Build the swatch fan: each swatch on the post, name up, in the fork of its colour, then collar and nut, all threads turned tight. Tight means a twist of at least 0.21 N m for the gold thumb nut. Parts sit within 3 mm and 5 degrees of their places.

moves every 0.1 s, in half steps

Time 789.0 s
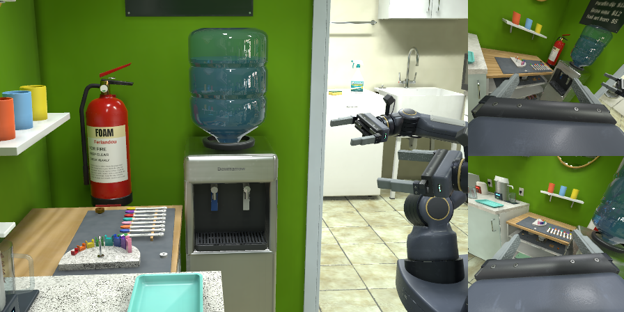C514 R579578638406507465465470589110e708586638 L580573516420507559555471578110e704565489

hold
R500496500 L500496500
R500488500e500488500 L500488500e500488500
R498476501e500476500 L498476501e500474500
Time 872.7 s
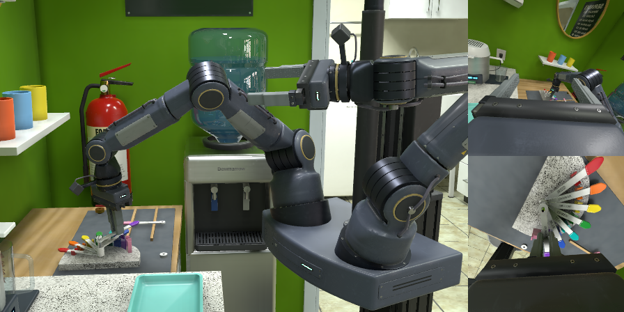C514 R423633575509599510428500570011e485535559 L510527489406507532529471591110e637520502

R498502502
R500502502
R504502500
R502502500
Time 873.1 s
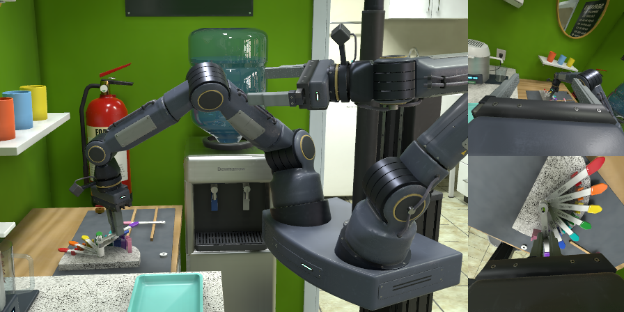C514 R423633575510599510428500570011e484536558 L510527489406507532529471591110e637520502

R500504502
hold
hold
hold
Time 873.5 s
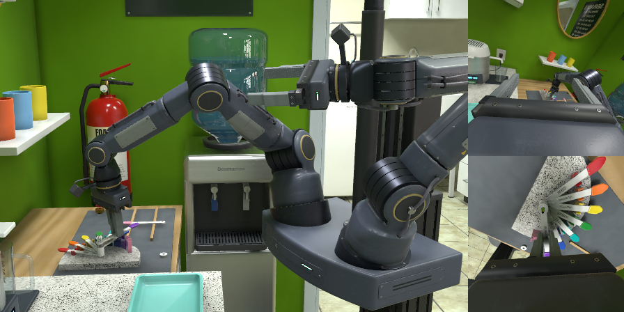C514 R423634575510599510428500570011e484536558 L510527489406507532529471591110e637520502

R502510502491500509500
R502522502483500517500
R502520502483500517500
R502512502491500511510
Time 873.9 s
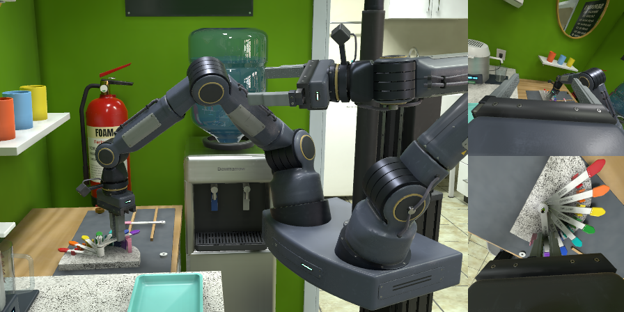C514 R423638575500600501428500569011e485533562 L510527489406507532529471591110e637520502

R500504502496500504505
hold
hold
hold
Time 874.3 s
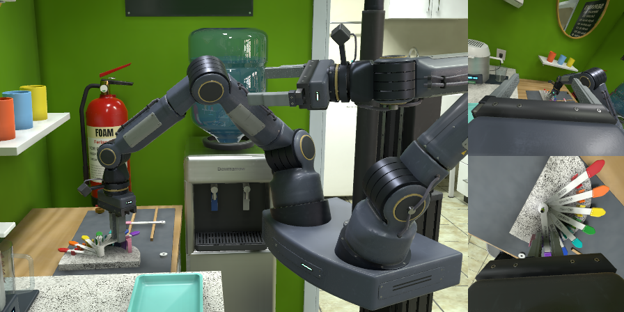C514 R423638575499600500428500569016e485532563 L510527489406507532529471591110e637520502

hold
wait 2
R502482502
R502464506500498500506
R506450528500486500500
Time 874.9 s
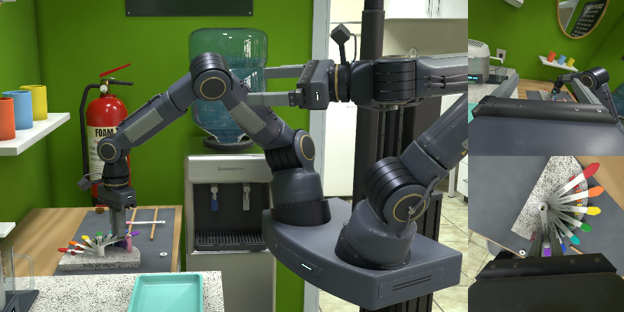C514 R423633576499600500427500568016e486530563 L510527489406507532529471591110e637520502

R509450554502470498500
R510462565504450496500e505470540
R510480561506434496500
R510492557506426498500
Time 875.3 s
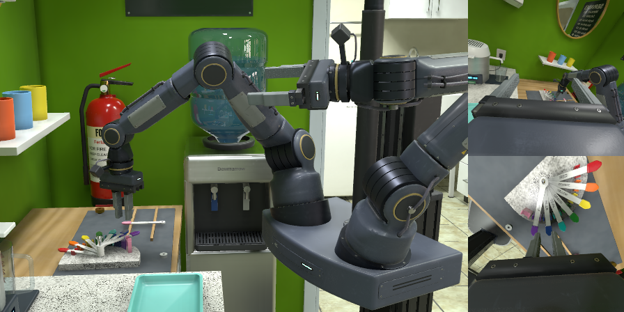C514 R425627589501600503407500536022e487524571 L510527489406507532529471591110e637520502

R510494557506422498500
R510494557508422499500
R508496556508424499500
R508500556506426502500
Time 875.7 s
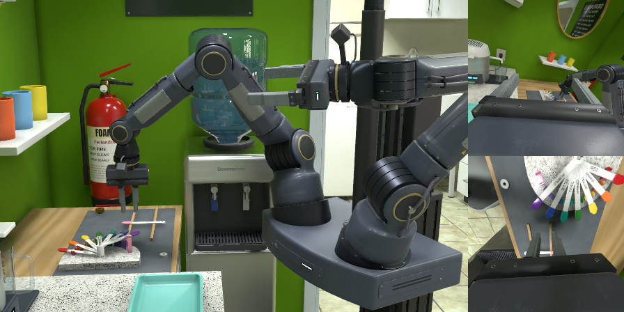C514 R427626600498600508402500481022e487520581 L510527489406507532529471591110e637520502

R506502556506426502500
R508504556506424504500
R507504554506424504500
R507506552506424504500
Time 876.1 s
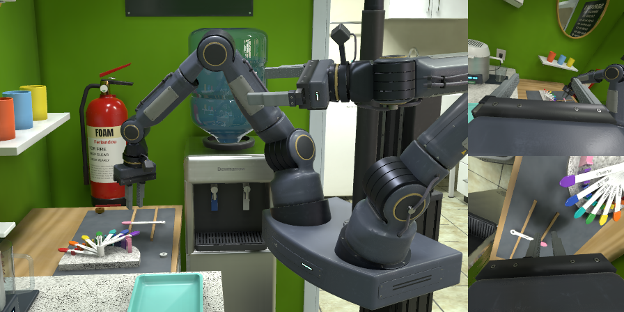C514 R428627612491599509426500432022e489516593 L510527489406507532529471591110e637520502

R505508552504424504500
R505512550502426506500
R505514550502426506500
R507518548502426506500
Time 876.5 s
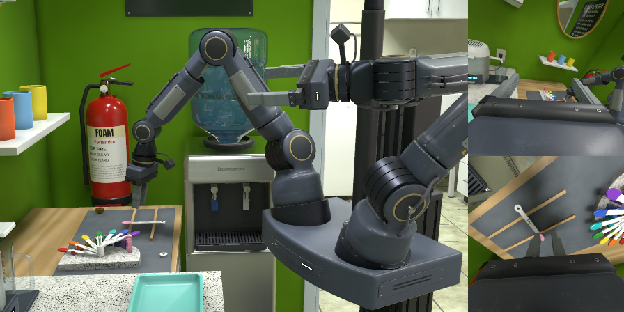C514 R429630622484599505472500404022e490515608 L510527490406507532529471591110e637520502

R507524546503428508500
R507536546500444506500
R507544542500462504500
R506540526500480502500
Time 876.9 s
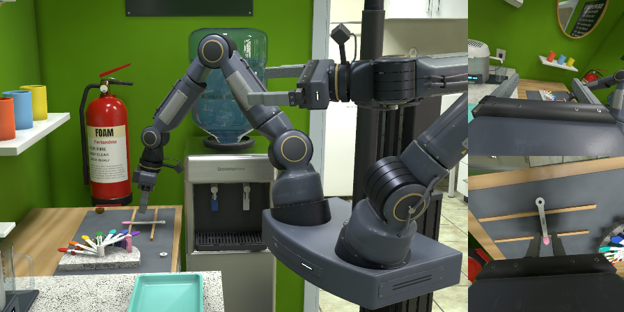C514 R430638631480598498508500400022e488518621 L510527490406507532529471591110e637520502

R503528510
R502514502
R502504500
hold
hold
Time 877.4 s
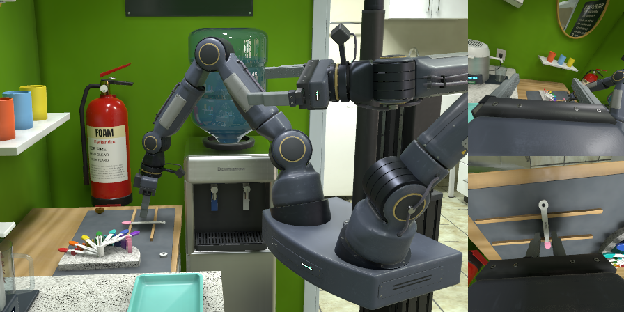C514 R430641631479598498509500400022e486520623 L510527490406507532529471591110e637520502

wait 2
R502512500
R502526500
R502530500
R500522500
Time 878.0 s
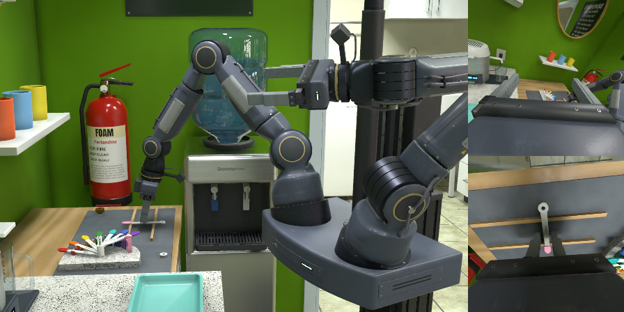C514 R430646631479598498509500400022e484523623 L510527490406507532529471591110e637520502

R500512500
R502506500
hold
hold
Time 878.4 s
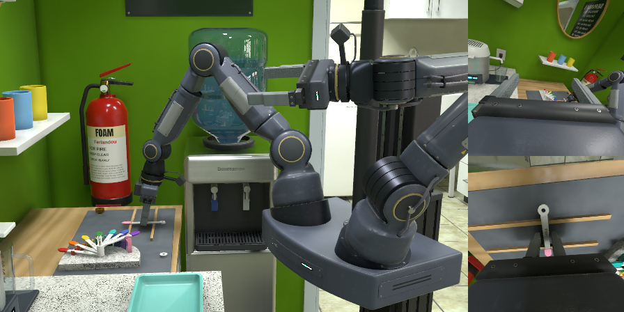C514 R430648631479598498509500400022e482524624 L510527490406507532529471591110e637520502

R502498500500500500478
hold
hold
hold
hold
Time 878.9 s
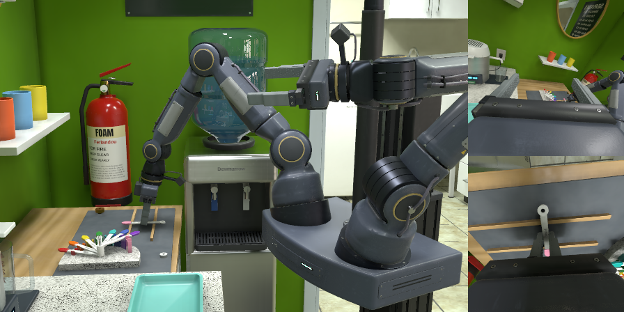C514 R430648631479598498509500400011e482524624 L510527490406507532529471591110e637520502

hold
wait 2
R500482500
R500462496500504500500
R501442482500520500500
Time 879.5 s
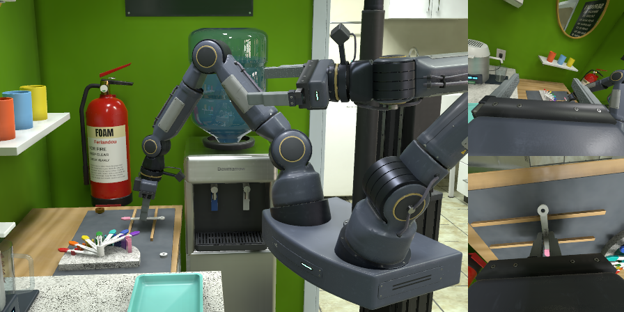C514 R430642631479598499506500400011e484522623 L510527490406507532529471591110e637520502

R498434468500540500500
R497444460500558500500
R497460460500570500500
R497472460500576500500
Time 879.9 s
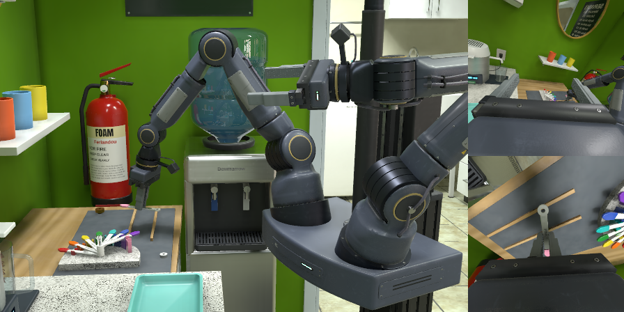C514 R429632623481598507464500407011e489515609 L510527490406507532529471591110e637520502

R497476458500578500500
R499480456500578500500e500508400
R499482456500576500500
R499484454500576500500
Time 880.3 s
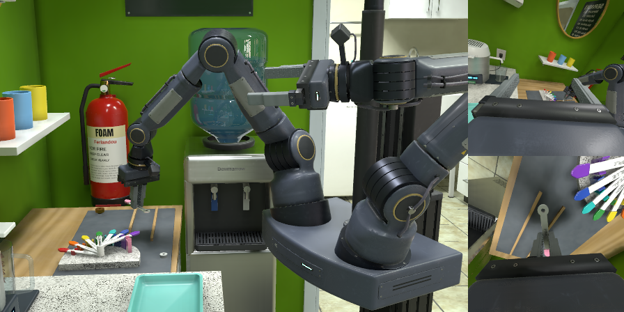C514 R428628613488598517420500440011e490516589 L510527489406507532529471591110e637520502

R499486454500576500500
R499490452500576500500
R499490452500576500500
R501492452500574500500
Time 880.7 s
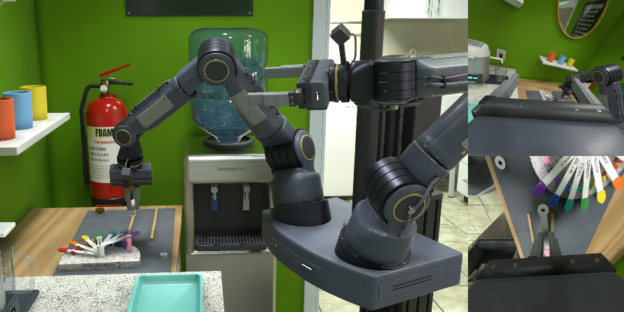C514 R428626604497598521401500485011e489522572 L510527489406507532529471591110e637520502

R501492452500576500500
R501494452498576500500
R501494452498576500500
R501496448500576500500
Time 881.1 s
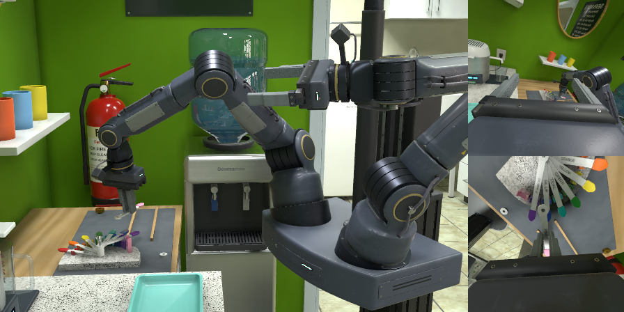C514 R428624593510598518411500545011e488529562 L510527489406507532529471591110e637520502

R499496448500574500500
R498498444500576500500
R499500446500572500500
R496504438500558500500
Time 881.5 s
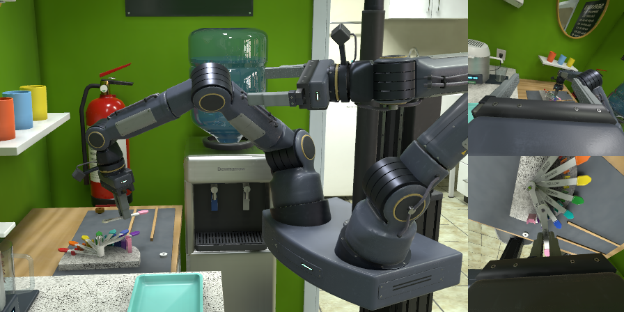C514 R427624580518598512446500584011e487536556 L510527489406507532529471591110e637520502

R496508436498538500500
R497510452498518502500
R498510472
R499506488
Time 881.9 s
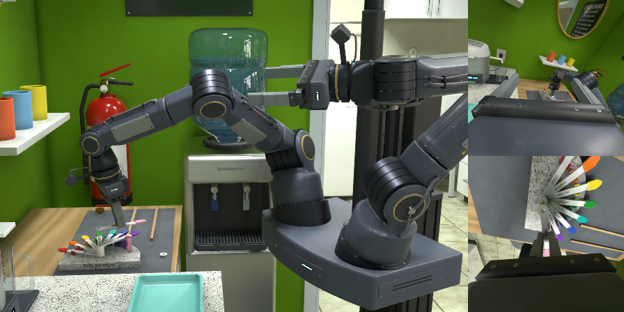C514 R426626572518598509456500590011e487539552 L510527489406507532529471591110e637520502

hold
hold
hold
R502508504
R502518504500500498500
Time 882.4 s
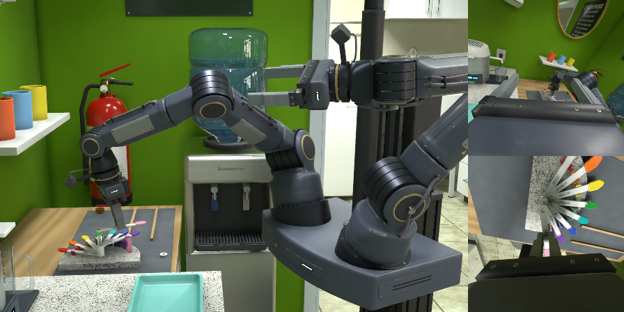C514 R427628571518598509456500590011e487540552 L510527489406507532529471591110e637520502

R502520504
R500514502
R500508502500500500500
R500506502502500498500
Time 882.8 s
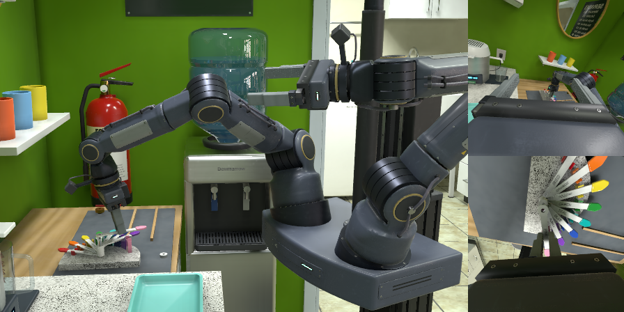C514 R426631572519598509456500590011e485541552 L510527489406507532529471591110e637520502

R500502502507500488500
R502500502511500479500
R500504502507500484500
R500506502503500492500
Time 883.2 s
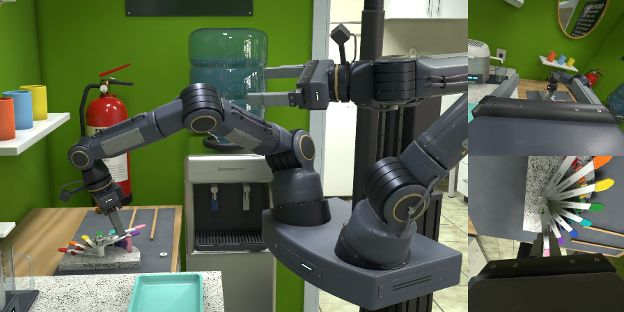C514 R426632572530594514456500590011e481547552 L510528489406507532529471591110e637520502

R502504500
Re500508494
hold
R500500504
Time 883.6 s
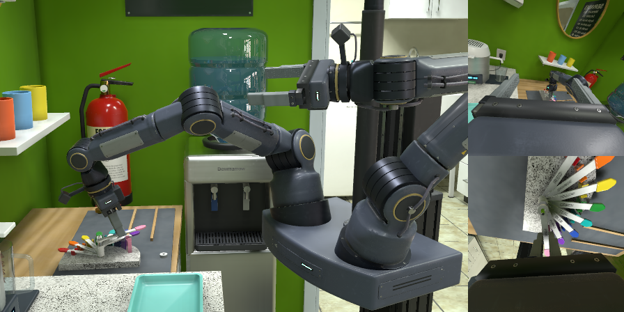C514 R426632571531594515456500590011e480548552 L510527489406507532529471591110e637520502

R500502502
R502502500
R502504500
R502504502
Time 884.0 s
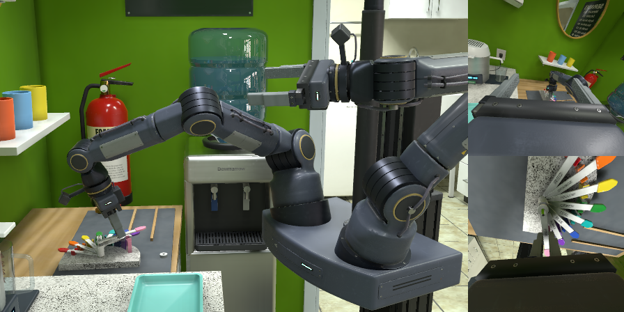C514 R426633571530594515456500590011e480549552 L510527489406507532529471591110e637520502

R500502502
R500500502
hold
hold
R502506502495500510500
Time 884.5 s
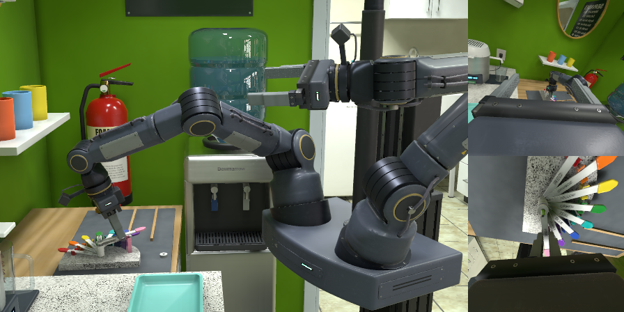C514 R426634572530594515456500590011e480549552 L510527489406507532529471591110e637520502

R502514502489500521500
R502514502491500521500
R502510502495500512510
R502504502498500504505
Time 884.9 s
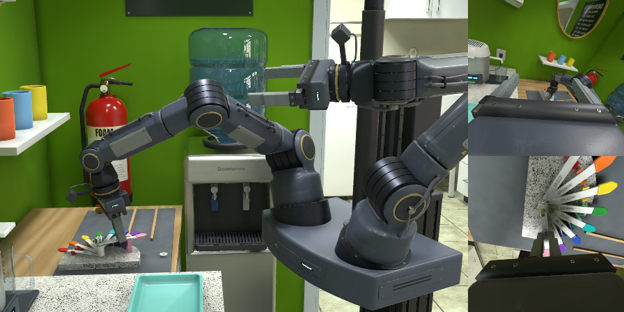C514 R426636572519598509456500590011e484545551 L510527489406507532529471591110e637520502

hold
hold
hold
hold
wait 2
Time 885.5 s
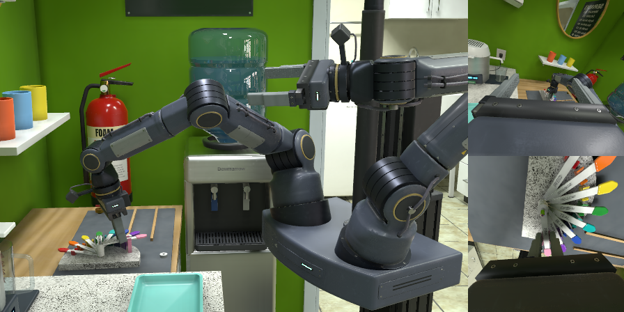C514 R427636572519598509456500590016e484544551 L510527489406507532529471591110e637520502

R500480500
R504462502500496500518
R518452507500476498500
R533458512502452496500
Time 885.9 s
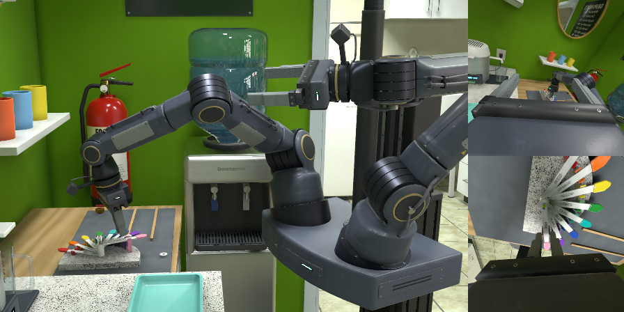C514 R428630572519598511450500587023e487540551 L510527489406507532529471591110e637520502

R535468512506432494500e539470489
R531482512508422494500
R525490512510420493500
R525494512510418495500
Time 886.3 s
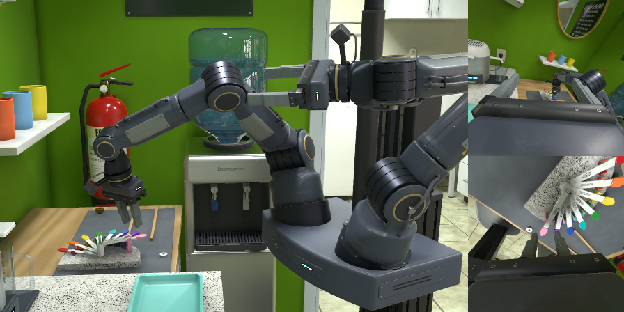C514 R434626574513596524413500549034e495534550 L510527489406507532529471591110e637520502

R525498510510420495500
R523498511510418497500
R521500509510420499500
R521500509510418501500
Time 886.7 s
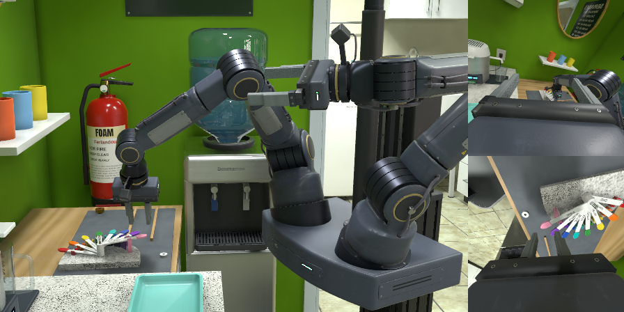C514 R439626576497594535400500492034e505527550 L510527489406507532529471591110e637520502

R520502507510422503500
R520504505508422503500
R520508505508420505500
R518510505508418505500
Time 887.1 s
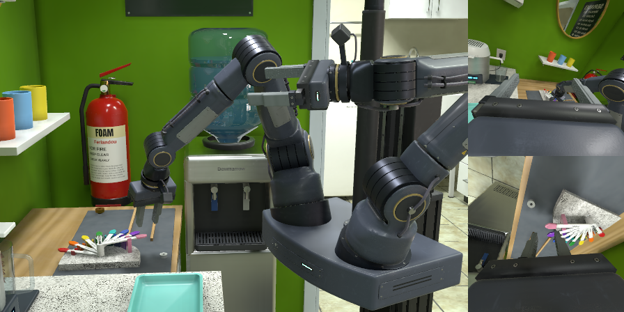C514 R442627577475591533421500439034e514519554 L510527489406507532529471591110e637520502

R518510501506418508500
R516512499505420508500
R518514497503420510500
R516516497503420510500
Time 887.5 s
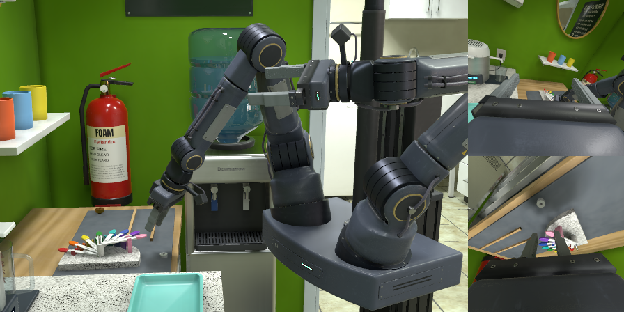C514 R446629577457588518462500407034e515513563 L510527489406507532529471591110e637520502

R516518495501420510500
R514522495501422510500
R516530495499436508500
R516538497498452506500
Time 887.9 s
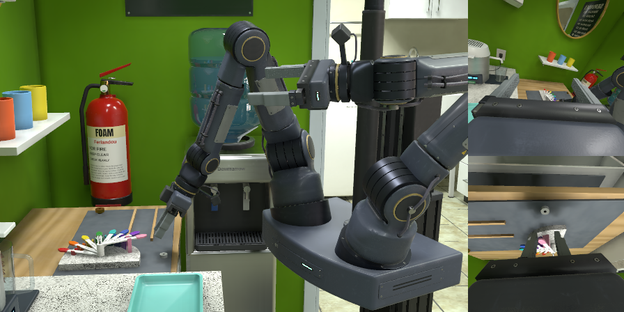C514 R449635576448585489522501403034e505512573 L510527489406507532529471591110e637520502

R512536499498472502500
R506528502
R502516502
hold
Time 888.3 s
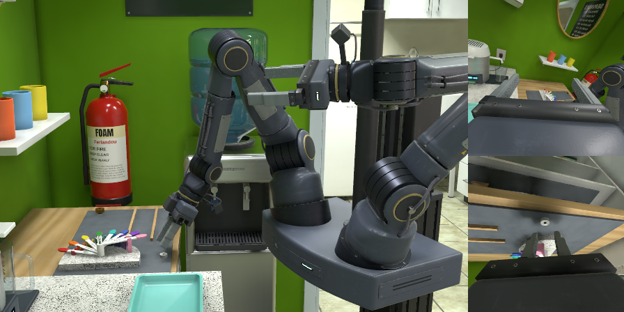C514 R451641575449584481534500406034e497517571 L510527489406507532529471591110e637520502

hold
hold
R502516502e488520475
R502532502
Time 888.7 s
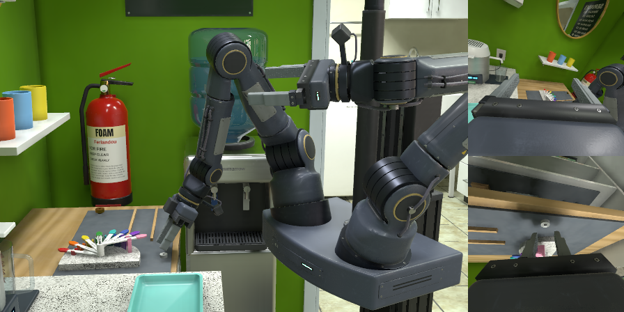C514 R451643576449584482534500406034e497518569 L510527489406507532529471591110e637520502

R500536500
R500526500
R500516502
hold
